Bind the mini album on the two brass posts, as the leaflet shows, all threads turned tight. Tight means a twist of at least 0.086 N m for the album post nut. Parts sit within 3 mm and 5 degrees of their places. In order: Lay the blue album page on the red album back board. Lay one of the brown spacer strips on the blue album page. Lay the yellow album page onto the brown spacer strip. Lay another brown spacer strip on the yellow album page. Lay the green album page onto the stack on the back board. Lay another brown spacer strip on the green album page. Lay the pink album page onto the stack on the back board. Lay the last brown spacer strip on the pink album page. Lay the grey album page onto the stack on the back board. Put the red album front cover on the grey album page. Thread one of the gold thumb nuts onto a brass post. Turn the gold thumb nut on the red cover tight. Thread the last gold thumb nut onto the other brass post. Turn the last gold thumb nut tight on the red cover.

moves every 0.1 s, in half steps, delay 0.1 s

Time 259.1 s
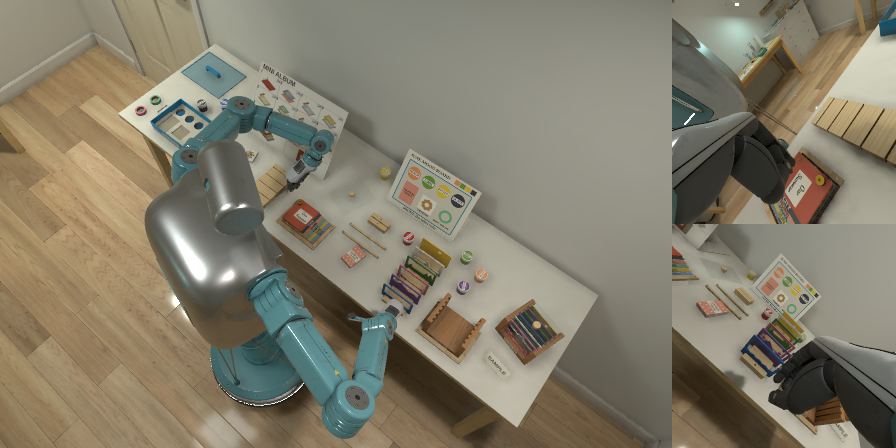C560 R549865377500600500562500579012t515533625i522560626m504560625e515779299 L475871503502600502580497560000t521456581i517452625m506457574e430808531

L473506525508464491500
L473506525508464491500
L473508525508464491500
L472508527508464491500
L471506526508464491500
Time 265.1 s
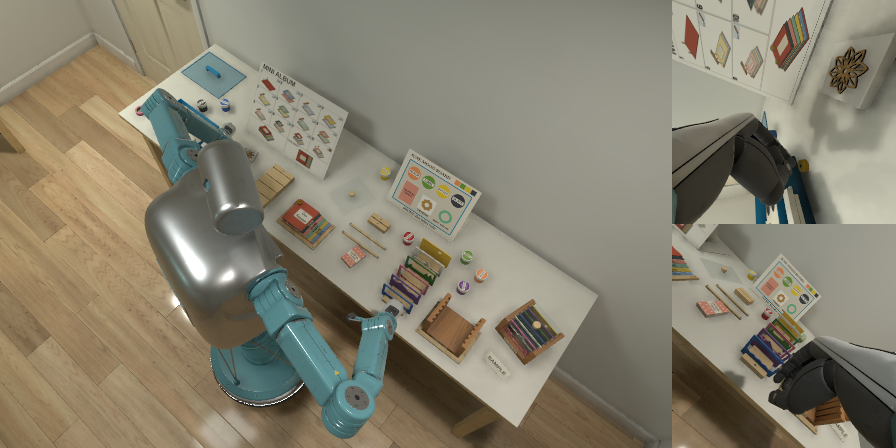C560 R549865377500600500562500579012t515533625i522560626m504560625e515779299 L394900580449581529456504410000t521456581i517452625m506457574e372799529

L490520506
L495516503
hold
L503506498
L516506496
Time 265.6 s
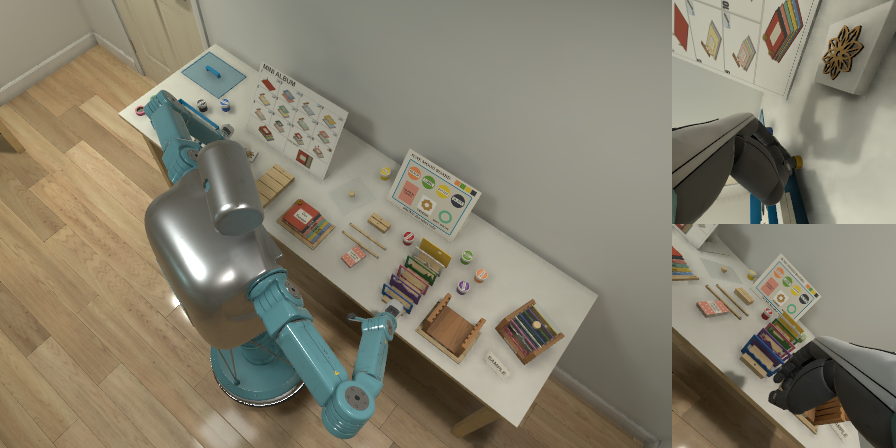C560 R549865377500600500562500579012t515533625i522560626m504560625e515779299 L393902581448580530456505410000t521456581i517453624m506457574e374801529

L532506491
L541504488
L546504488
L546504488i500499500e526510509
L546504488e528508509
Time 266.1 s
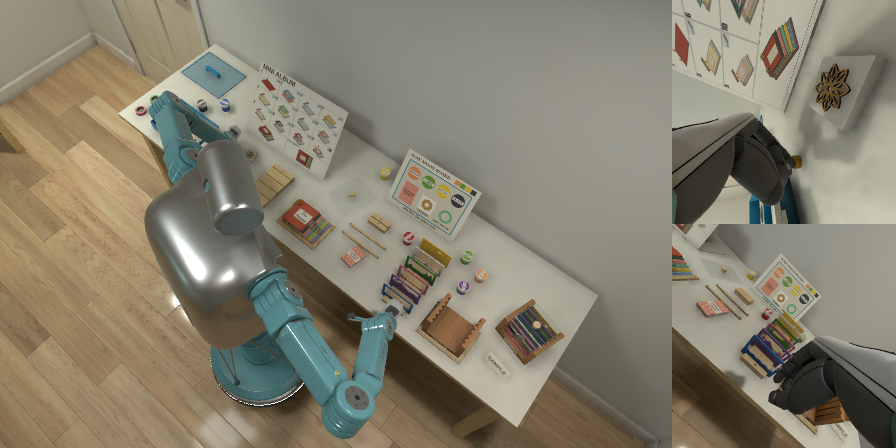C560 R549865377500600500562500579012t515533625i522560626m504560625e515779299 L402903578448580530456505410000t521456581i517453624m506457574e378803530

L542504490
L535504489i499497501
L522504494
L510504497
Li499496501
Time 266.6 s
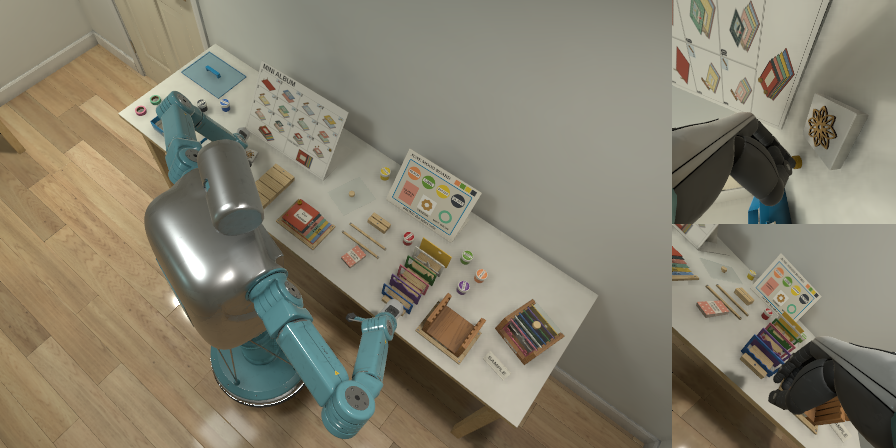C560 R549865377500600500562500579012t515533625i522560626m504560625e515779299 L409903577449580530456505411000t521456580i517453624m506457574e382805531

L502504499
hold
L502500499i499495501
L509486495
L516466491
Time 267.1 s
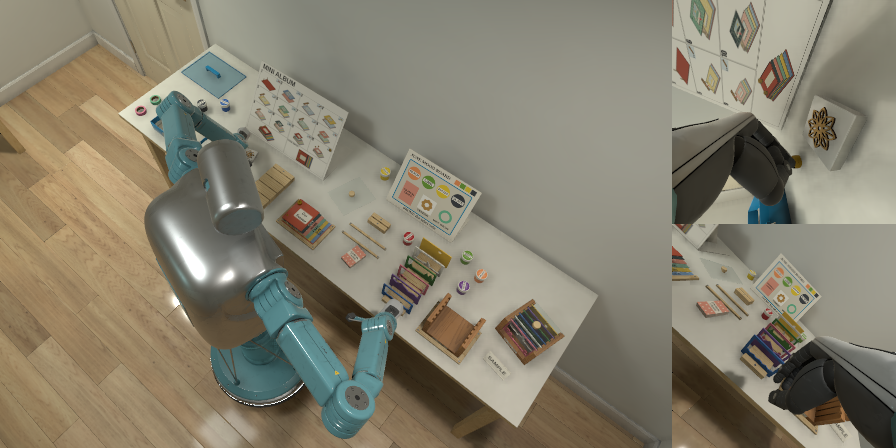C560 R549865377500600500562500579012t515533625i522560626m504560625e515779299 L410902576449581529455504411000t521456580i517453624m506457574e381804531

L528450484i499497501
L537444477i500498501
L537452479i500499500
L524468486i500501500
L512484493
